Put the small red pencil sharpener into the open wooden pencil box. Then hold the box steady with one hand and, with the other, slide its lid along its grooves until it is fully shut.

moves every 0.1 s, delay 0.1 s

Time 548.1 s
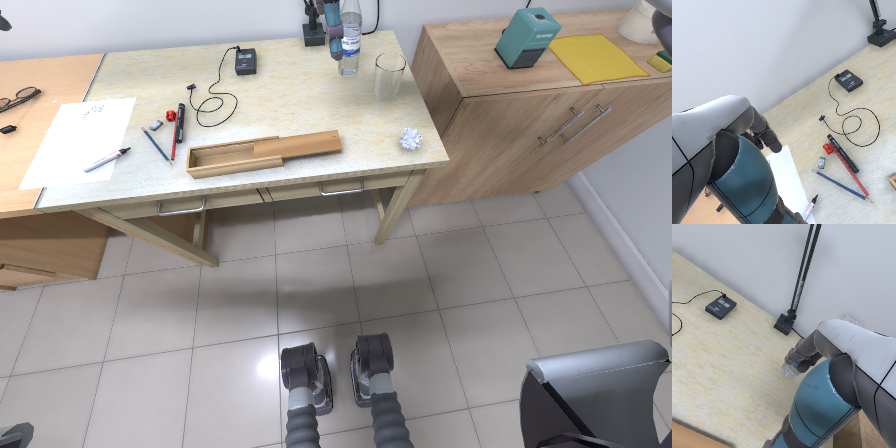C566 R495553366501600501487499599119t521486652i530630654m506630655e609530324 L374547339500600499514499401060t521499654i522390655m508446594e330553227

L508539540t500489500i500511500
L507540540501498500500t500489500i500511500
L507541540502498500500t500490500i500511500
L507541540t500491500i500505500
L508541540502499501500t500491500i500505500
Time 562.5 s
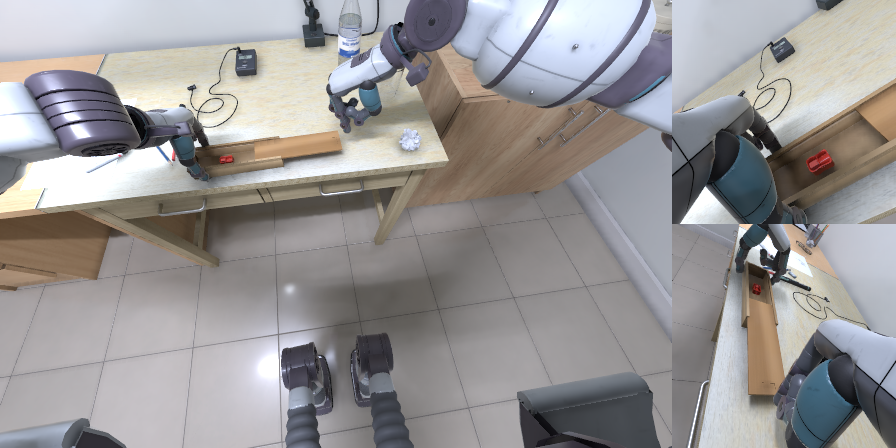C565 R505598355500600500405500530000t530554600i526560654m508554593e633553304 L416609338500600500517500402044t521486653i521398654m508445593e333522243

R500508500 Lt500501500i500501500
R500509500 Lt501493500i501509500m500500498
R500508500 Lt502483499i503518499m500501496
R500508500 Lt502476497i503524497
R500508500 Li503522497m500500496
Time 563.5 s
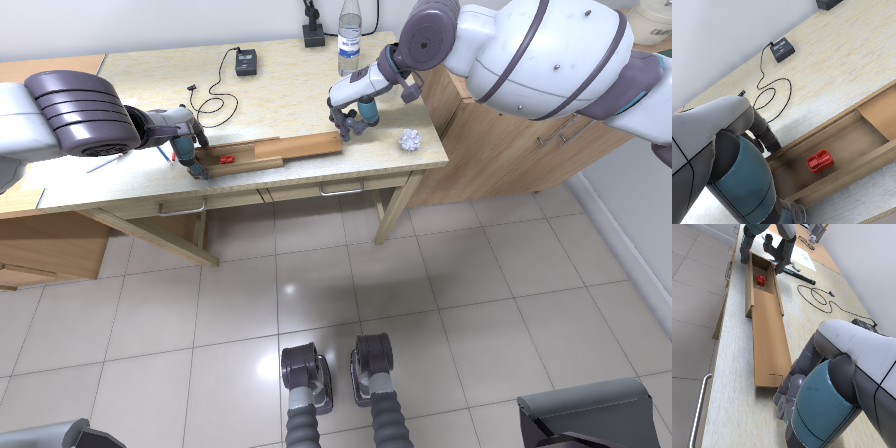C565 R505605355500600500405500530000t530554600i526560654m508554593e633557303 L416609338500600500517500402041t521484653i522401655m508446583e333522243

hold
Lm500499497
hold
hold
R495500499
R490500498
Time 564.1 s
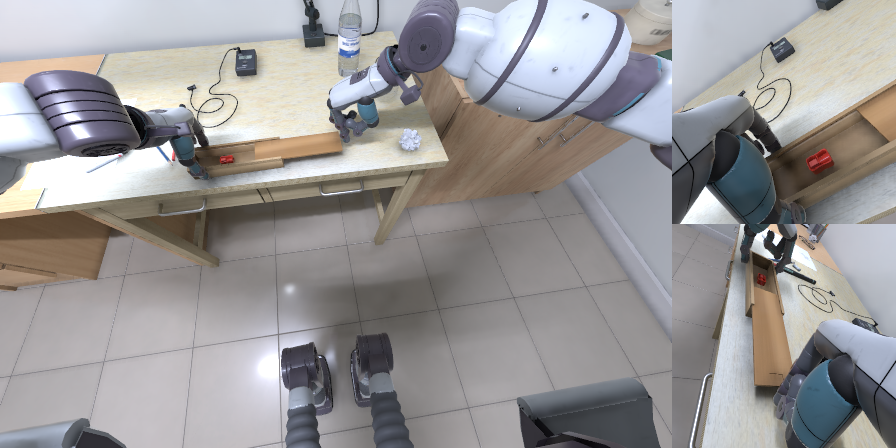C565 R504606355500600500405500530000t530554600i526560654m508554593e633557303 L416609338500600500517500402041t521484653i522401655m508445580e332522243

R483500497
R479500496
R472500495e482503516
R468500494i500502501e479503518 Le501497501
R464500493i500503501e476505519 Lt504475497m500499499
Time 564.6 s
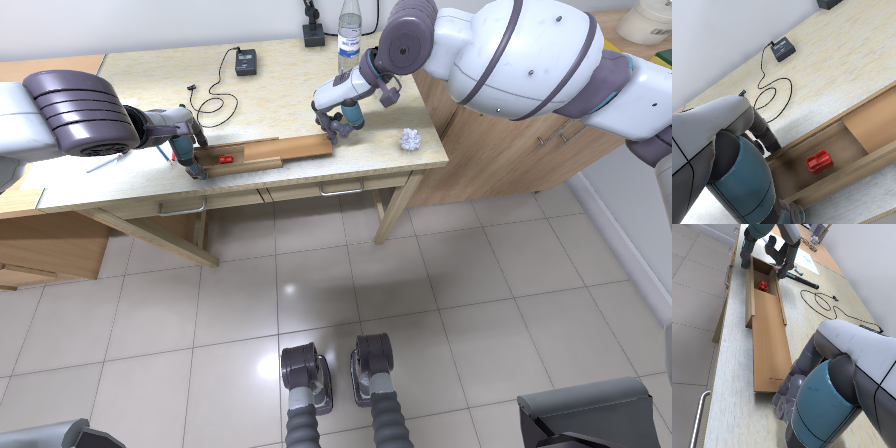C565 R493605353501600500405501530000t530554600i526557653m508554593e625558310 L416609337500600500518500402041t520484653i521400655m508445580e332522242

R463500493i499504501e473506519
R462500493i499504501e471506519 L502500500
R462500493i499504501e471506518
R464500493e471506516
R467500493i499505502e474506514
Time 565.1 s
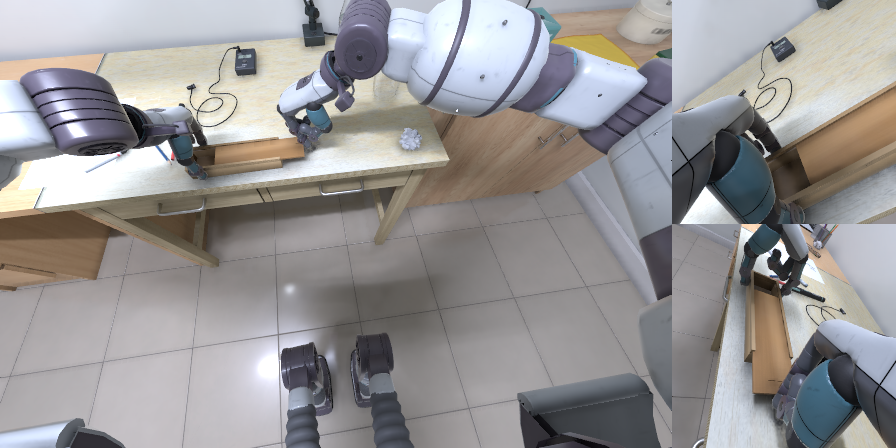C565 R475605350501600500405501530000t530555600i527555651m508554593e611561319 L416608337500600500518500402042t519484653i522400655m508444579e333521242

R472500494i499506503e477504512
R476500495e480503510
R482500496
R487500497 Lt506475497
R492501499i499506502
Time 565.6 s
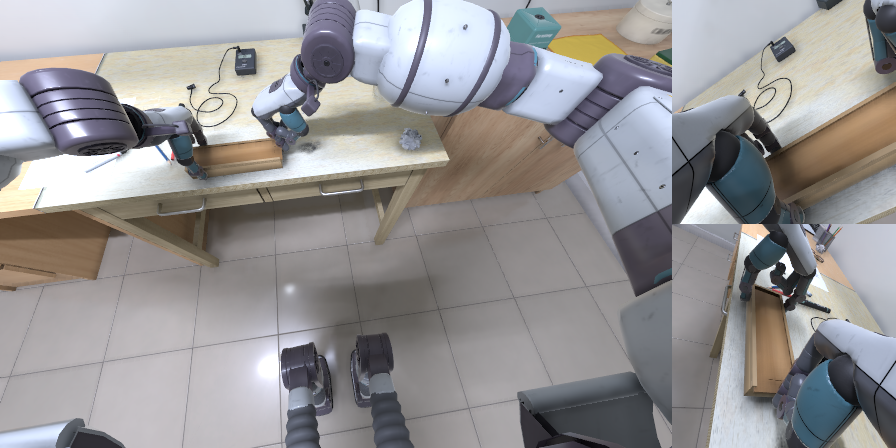C565 R465605348501600500405501530000t530555600i526557652m508554593e602562323 L416608337500600500518500402042t519484653i522400655m508444579e333521242

Ri499507502
hold
R499500499
Lt505481498i502519498
R503501500i498509503 Lt501494500i500506500
R507501501i498509503 Lt500501500i500499500
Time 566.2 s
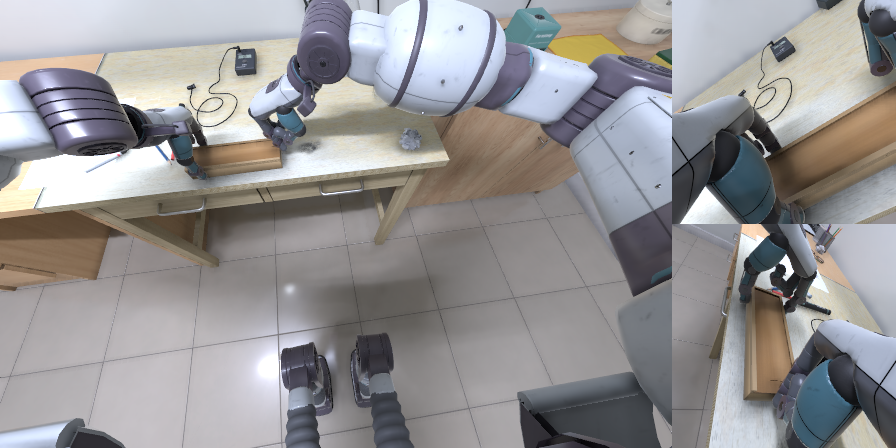C565 R464605348501600500405501530000t530555600i527556652m508554593e602562323 L416608337500600500518500402042t520485653i521400655m508444579e333521242

R513501502
R516499503i499504501 Li501500500
R518493502i500497499 Lt500501500i501500500
R517486500i501495499 Lt500503500i500498500
R513479498 Lt501507500i500493500m500501504
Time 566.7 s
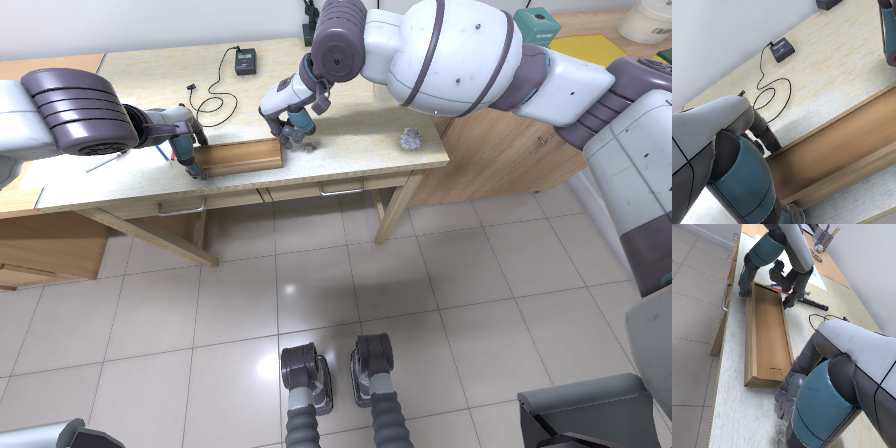C566 R471604348500600500405500530000t530555600i525564654m508554593e607561321 L417608337500600500517500402045t519487653i522398655m508444579e333521242

R508474497i501497499e508484500 L500499500t502509500i500490500m500502508
R506471496i500499500e507483501 L500490500t502510500i500489500m500502509
R505471496e504483502 L499479499t501508500i500492500m500500509
R506472495 L498465497
R505473496 L497457494m500500504
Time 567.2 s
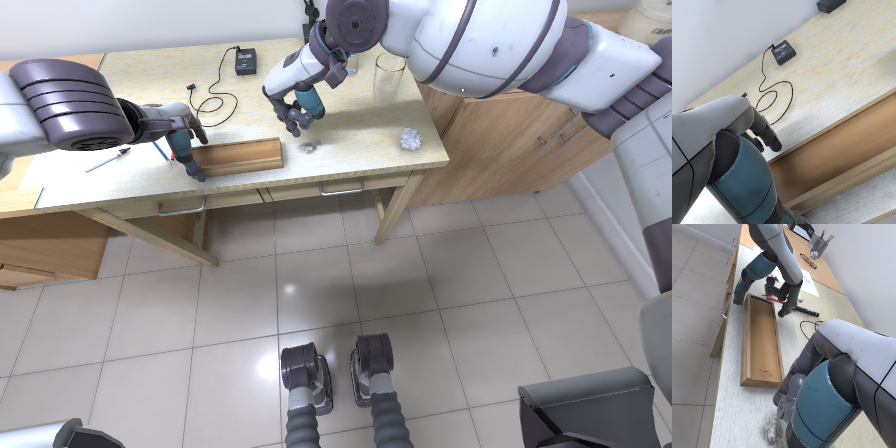C566 R476590347500600500405500530000t530555600i526560654m508554593e612553320 L416603337500600500517500402063t521499653i522384655m508446590e332519240

R505476497 L492456485m500500502e495491474
R504479498 L487460477e491499463
R503483497 L486467475e491507462
R502486497 L489476479e494508471
R502492499 L494488488e497505484
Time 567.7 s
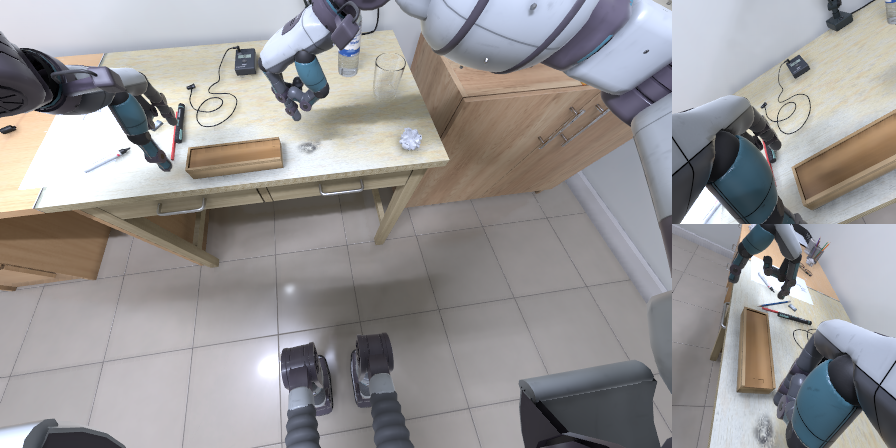C565 R478579345500600500405500530000t530555600i526560654m508554593e613548321 L412583328500600501517501402065t521501653i522384655m508446593e328519224

R501497501 L498496497
hold
hold
hold
hold
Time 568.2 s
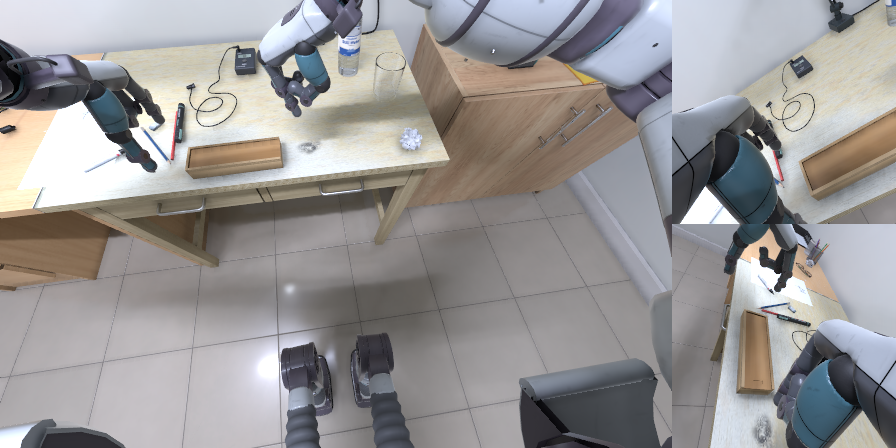C566 R478577345500600500405500530000t530555600i526560654m508554593e613547321 L411581326500600500517500402065t521501653i522384655m508446593e328519223

R500500500 L500500500
hold
hold
hold
hold
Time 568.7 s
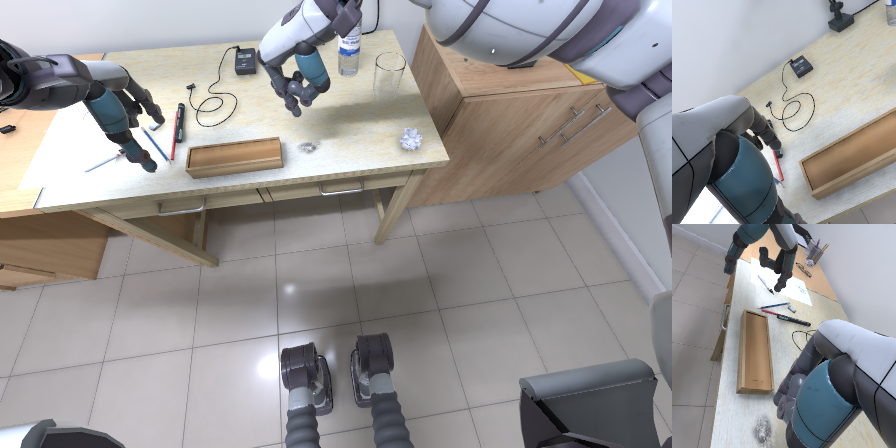C565 R478577345500600500405500530000t530555600i526560654m508554593e613547321 L411581326500600500517500402065t521501653i522384655m508446593e328519223

hold
hold
hold
hold
hold
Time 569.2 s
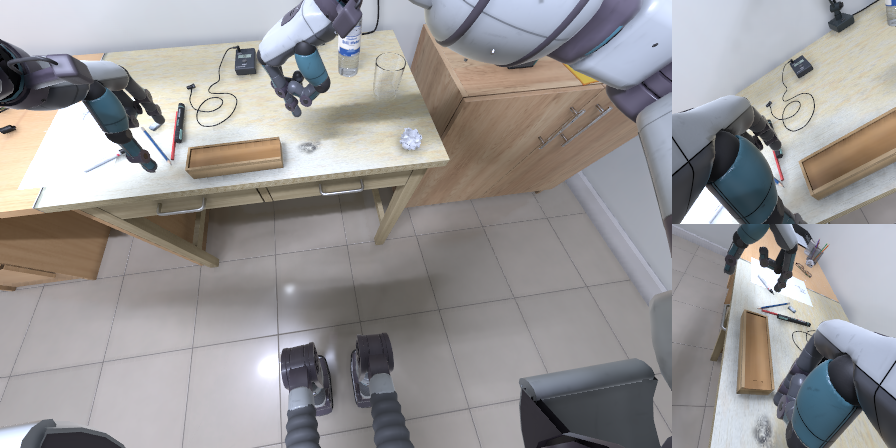C565 R478577345500600500405500530000t530555600i526560654m508554593e613547321 L410581326500600500517500402065t521501653i522384655m508446593e328519223

done
